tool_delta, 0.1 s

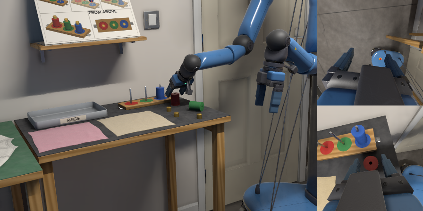R 56 415 1808, -33 71 62, 88 0 47, 64. L 353 361 1305, -17 99 -4, -21 0 98, 94. Base. Camera 474, -1 25 97, 100 5 0

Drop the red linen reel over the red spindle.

R500500500500500500460 L500500500 B500500500
